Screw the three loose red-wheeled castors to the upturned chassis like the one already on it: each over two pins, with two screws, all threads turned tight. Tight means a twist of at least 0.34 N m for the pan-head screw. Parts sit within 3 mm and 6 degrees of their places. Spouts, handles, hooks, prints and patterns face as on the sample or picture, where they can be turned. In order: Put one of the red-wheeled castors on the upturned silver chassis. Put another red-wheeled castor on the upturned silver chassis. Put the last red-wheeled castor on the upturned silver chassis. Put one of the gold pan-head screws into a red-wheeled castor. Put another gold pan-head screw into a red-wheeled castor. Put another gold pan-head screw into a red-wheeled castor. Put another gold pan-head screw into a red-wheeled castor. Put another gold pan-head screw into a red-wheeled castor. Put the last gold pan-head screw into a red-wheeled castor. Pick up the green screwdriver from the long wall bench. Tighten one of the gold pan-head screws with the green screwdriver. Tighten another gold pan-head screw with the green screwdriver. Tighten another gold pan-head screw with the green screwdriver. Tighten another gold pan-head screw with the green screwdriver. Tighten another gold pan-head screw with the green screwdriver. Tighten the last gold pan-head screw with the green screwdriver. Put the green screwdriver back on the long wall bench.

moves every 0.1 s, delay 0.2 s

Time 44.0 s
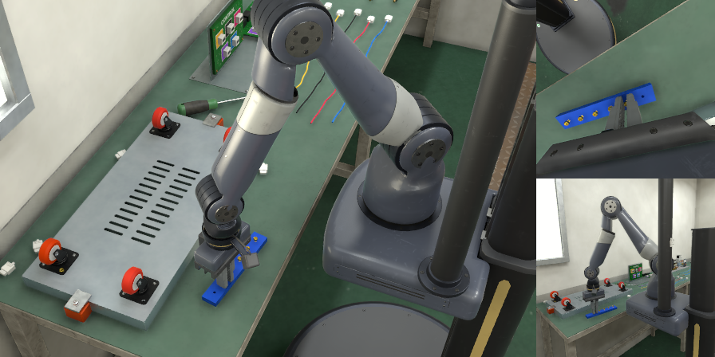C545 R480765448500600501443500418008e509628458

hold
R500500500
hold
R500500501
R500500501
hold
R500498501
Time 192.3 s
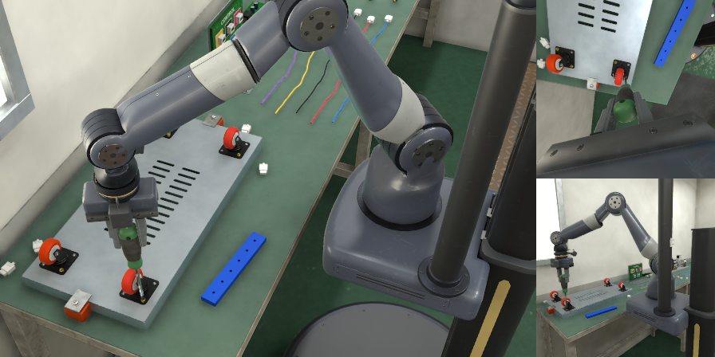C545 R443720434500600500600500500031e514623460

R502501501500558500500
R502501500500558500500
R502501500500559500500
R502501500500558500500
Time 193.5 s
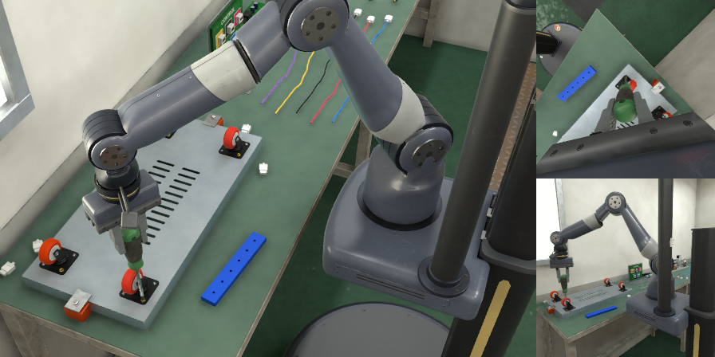C545 R443720434500600500409500459031e514623460

R500500501499557500500
R500501501500558500500
R501501501500553500500
R501501501500533500500
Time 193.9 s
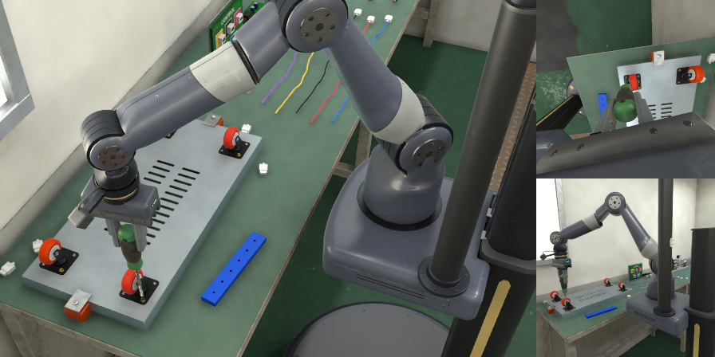C545 R443720434500600500406500533031e513624460

R501500501500512500500
hold
hold
R501497501500494500500
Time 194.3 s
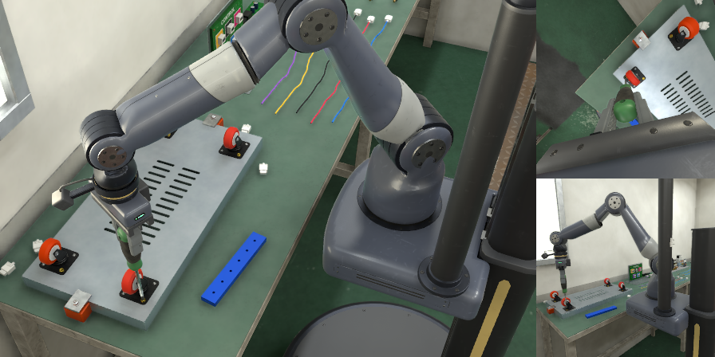C545 R443720434500600500435500576031e513624459

R501494501500487500500
R502494501500471500500
R502496500500456500500
R502498500500450500500
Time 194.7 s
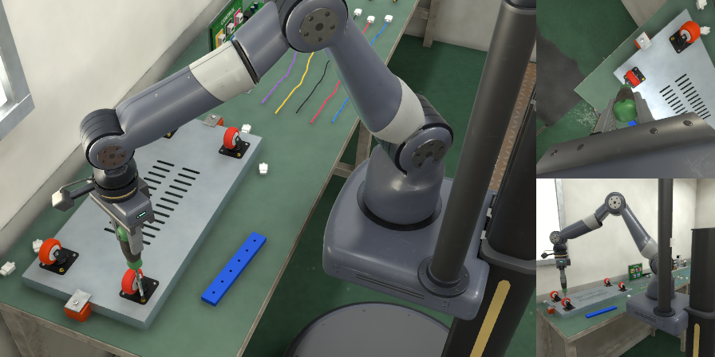C545 R443719434500600500424500565031e514623460

R501499500500448500500
R501499501500448500500
R502499501500449500500
R502499501500448500500
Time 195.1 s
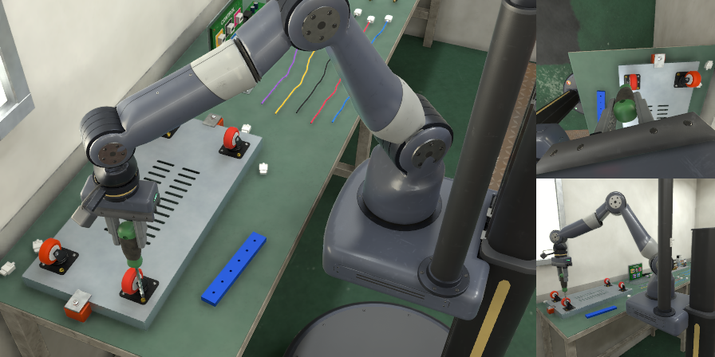C545 R443718434500600500400500496031e514623460

R502499501500449500500
R501500502500449499500
R501500502500449499500
R501499501500448500500
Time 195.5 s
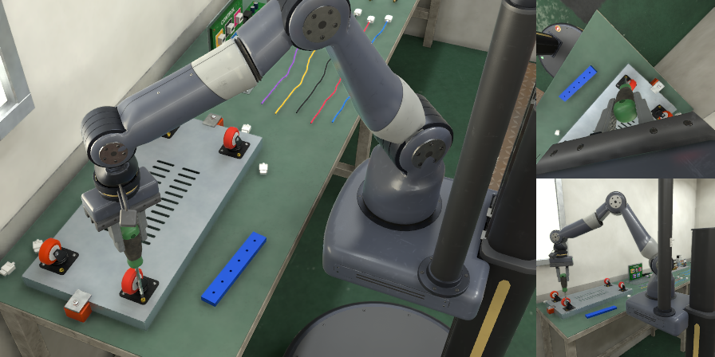C545 R444718434500600500432500426031e514623460

R502498501499448500500
R501499502500448500500
R501500502500449500500
R501499501500448500500
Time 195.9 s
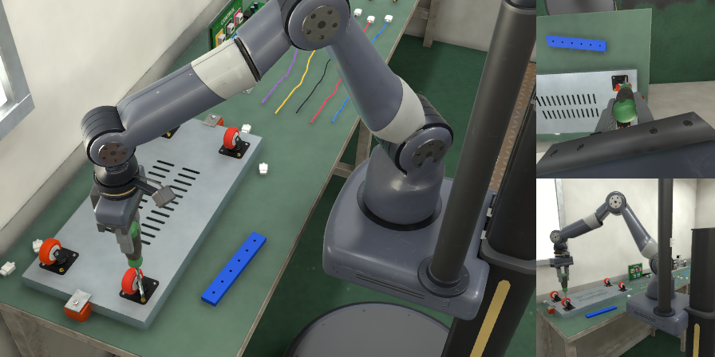C545 R444718434501600500494500400031e514623460

R501499501500451500500
R501499501500470500500
hold
hold
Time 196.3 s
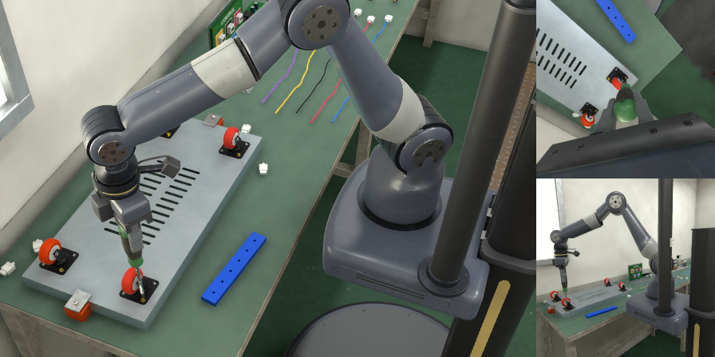C545 R444718434501600500569500428031e514623460

hold
R501503501
R501506501500502500500
R501504501500512500500
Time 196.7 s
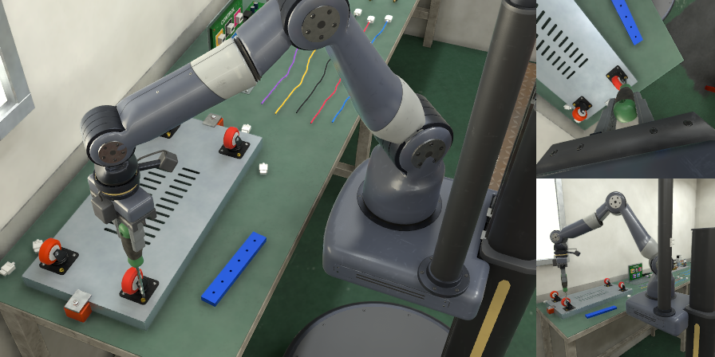C545 R444718434501600500571500430031e514623460

R501503500500522501500
R501503500500526501500
R501503501500527500500
R500503501499527500500
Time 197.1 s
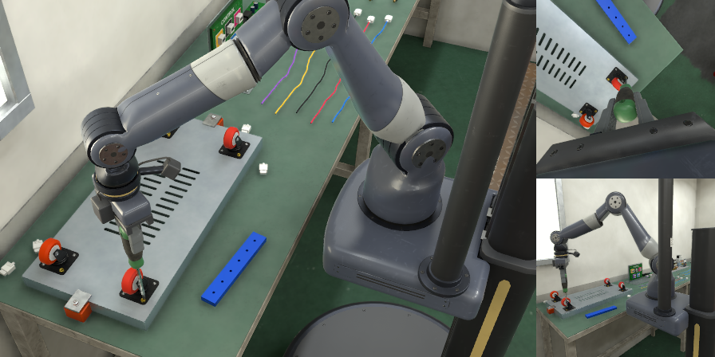C545 R444719434501600500551500414031e514623460

R501503501500526501500
R501503500500526501500
R501503501500526500500
R500503501500525500500
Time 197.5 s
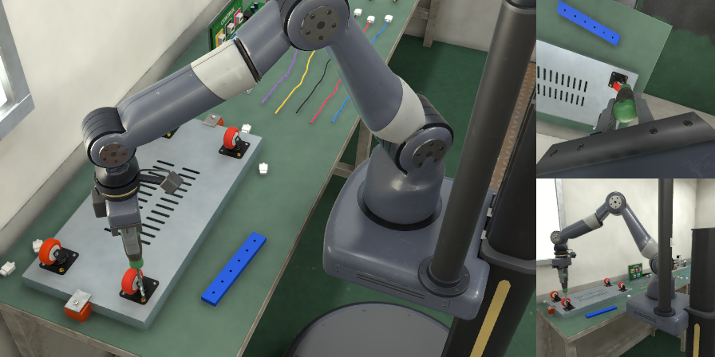C545 R444719434501600500518500402031e514623460

R501503501500526500500
R501503501500526501500
R501503501501525501500
R500503501501526500500
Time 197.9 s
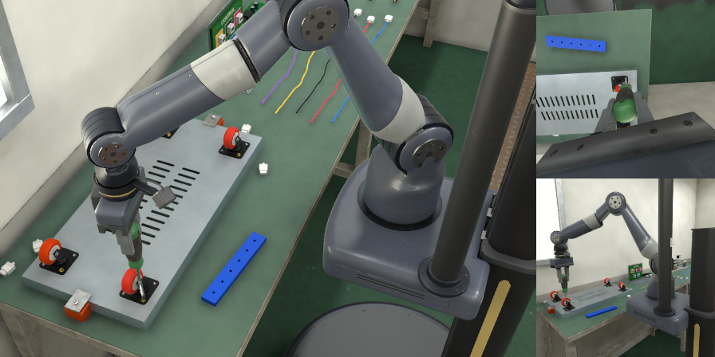C545 R444719434500600499475499403031e514623460

R500503501500526500500
R501500501500525500500
R502500500500526500500
R501500500500526500500
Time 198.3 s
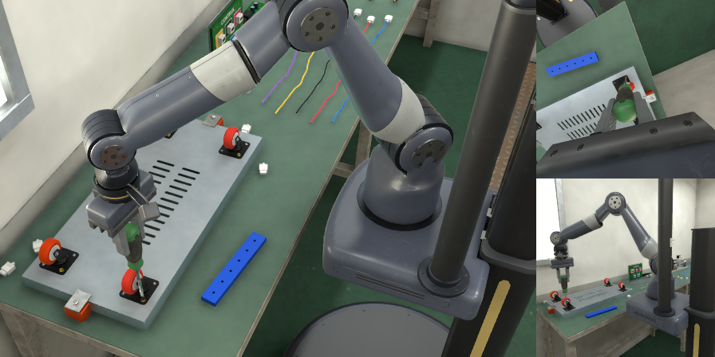C545 R443720434500600500445500417031e514623460

R501500501500525500500
R501500501500525500500
R501500501500525500500
R501500501500526500500
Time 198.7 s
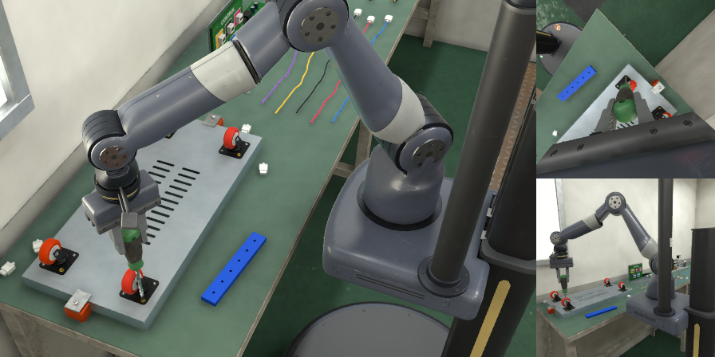C545 R443720434500600500418500443031e514623460

R501500501500525500500
R501499501500496500500
R501499501500489500500
hold
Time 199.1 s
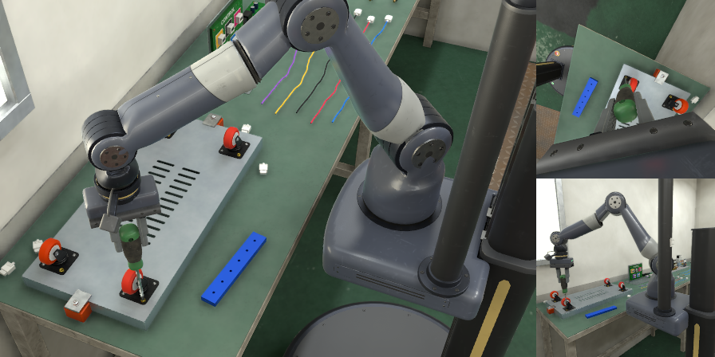C545 R443720434500600500407500463031e514623460

hold
hold
R503493499500491500500
R505485498500480500500
R505478498500467500500
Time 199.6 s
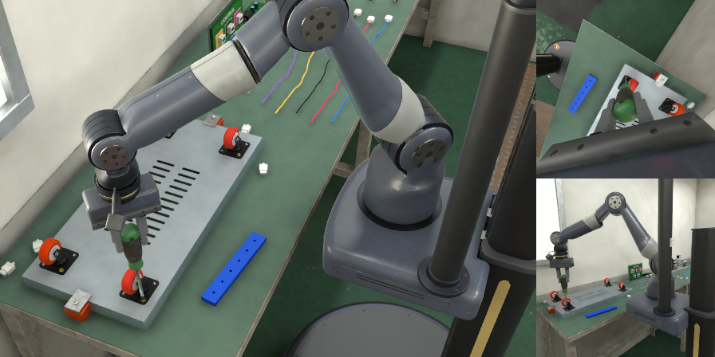C545 R443720434500600500409500459031e514623460

R503473499500455500500
R502470501500448500500
R501472503500446500500
R498476507500445500500
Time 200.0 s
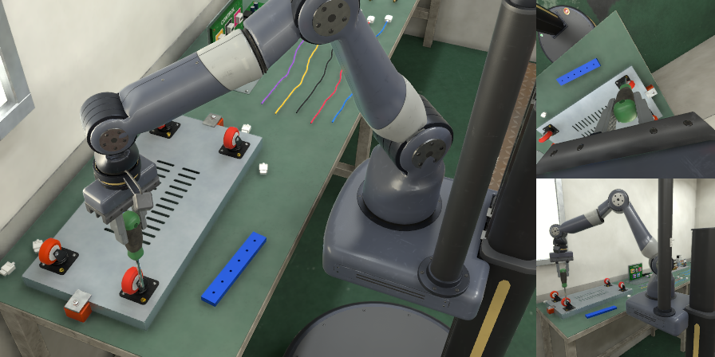C545 R445710433500600500445500416031e517621460

R496480511501445500500
R493486516501445500500
R490491520500445500500
R487497523500445500500
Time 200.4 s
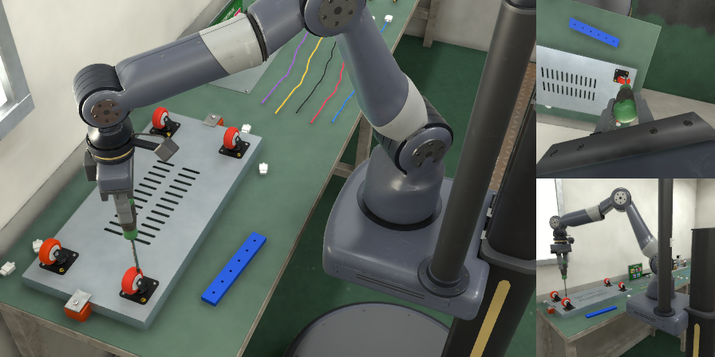C545 R443700436500600500524500403031e520619462

R488503523500445500500
R490509520500444500500
R492513515500445500500
R496519509500445500500
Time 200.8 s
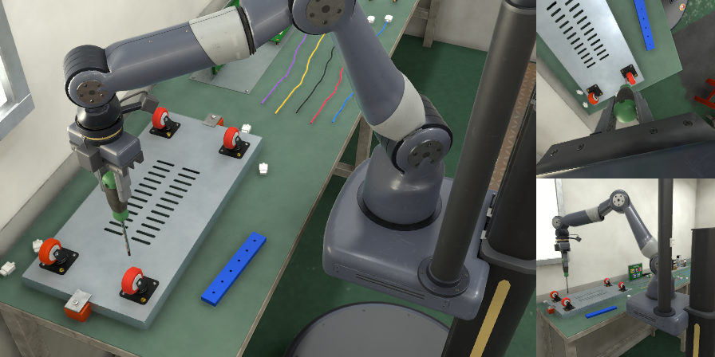C545 R437701446500600500592499462031e516621466

R499524505500446501500
R501525502500448501500
R503525500500451500500
R504518498500463500500
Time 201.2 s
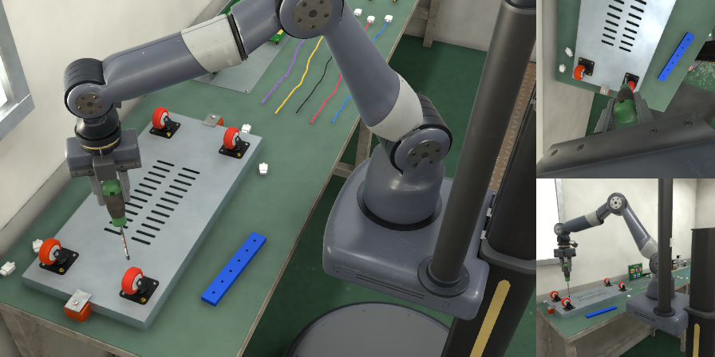C545 R436711449500600500591500542031e512623466

R505511497500475500500
R504504499500487500500
hold
hold
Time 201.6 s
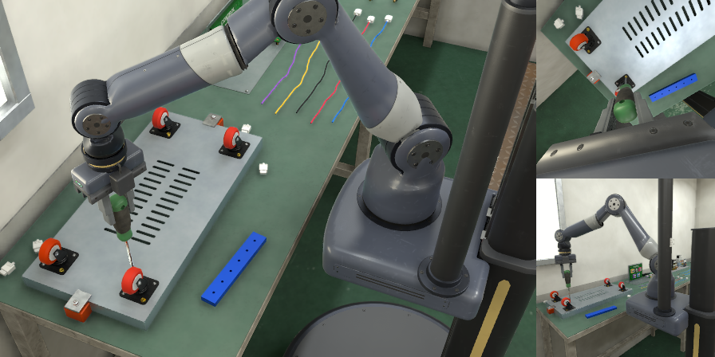C545 R437717448501600500567499574031e511624465

hold
R501503500
R501507500500505501500
R502506501500525501500
R502501501499546501500
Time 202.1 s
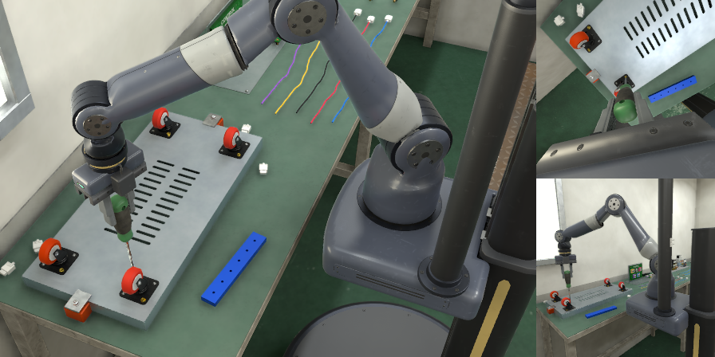C545 R437718448501600500567499574031e511624465

R502501501499557500500
R501500501499559500500
R502500501499560500500
R502500500499559500500
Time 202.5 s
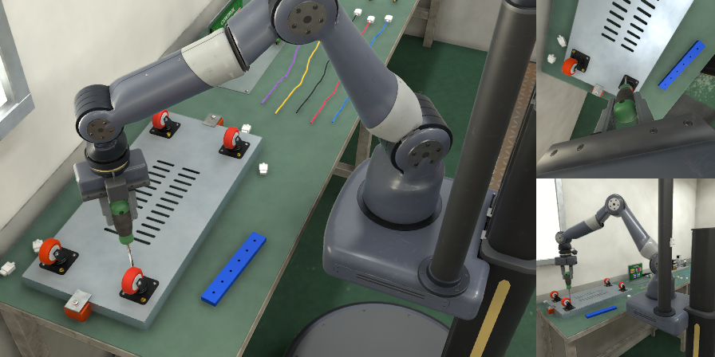C545 R437719448500600501597500525031e511624465

R502500500499559500500
R502500500499558500500
R501500500499559501500
R501500500499559500500
